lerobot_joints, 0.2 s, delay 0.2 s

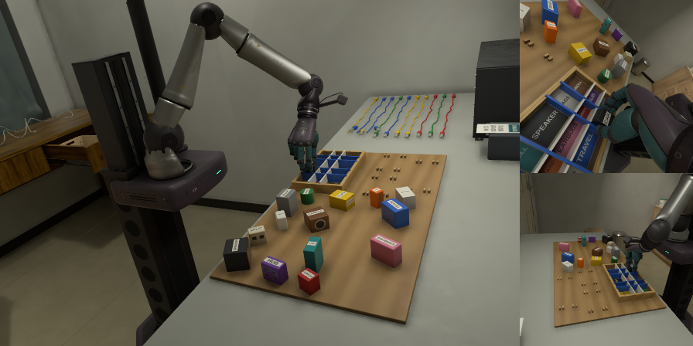R joints -57 36 -20 98 -19 72 136, 421 194 838, 0 0 -100, 5 -100 0, 28, tips 15 26 126, 21 69 127, 3 68 126, -10 40 66, -21 39 60. Torso joints 577. Base. Camera 861 -785 1300, -49 77 -40, 87 47 -17
{"j1.pos": -57.2, "j2.pos": 36.0, "j3.pos": -20.1, "j4.pos": 97.9, "j5.pos": -18.9, "j6.pos": 71.7, "j7.pos": 135.6, "grip.pos": 29, "thumb_x.pos": 14.5, "thumb_y.pos": 25.6, "thumb_z.pos": 125.6, "index_x.pos": 21.2, "index_y.pos": 68.6, "index_z.pos": 126.6, "middle_x.pos": 2.9, "middle_y.pos": 67.9, "middle_z.pos": 126.5, "ring_x.pos": -9.8, "ring_y.pos": 40.4, "ring_z.pos": 65.7, "little_x.pos": -21.5, "little_y.pos": 38.8, "little_z.pos": 59.7, "t1.pos": 576.7, "forward.pos": 0.0, "left.pos": 0.0, "turn_left.pos": 0.0}

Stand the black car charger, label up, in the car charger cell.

{"j1.pos": -57.3, "j2.pos": 34.6, "j3.pos": -20.3, "j4.pos": 97.6, "j5.pos": -19.1, "j6.pos": 73.1, "j7.pos": 134.9, "grip.pos": 50, "thumb_x.pos": 14.6, "thumb_y.pos": 12.5, "thumb_z.pos": 124.6, "index_x.pos": 21.7, "index_y.pos": 81.6, "index_z.pos": 125.6, "middle_x.pos": 3.4, "middle_y.pos": 80.5, "middle_z.pos": 125.7, "ring_x.pos": -10.0, "ring_y.pos": 40.3, "ring_z.pos": 65.7, "little_x.pos": -21.5, "little_y.pos": 38.9, "little_z.pos": 59.6, "t1.pos": 576.7, "forward.pos": 0.0, "left.pos": 0.1, "turn_left.pos": 0.0}
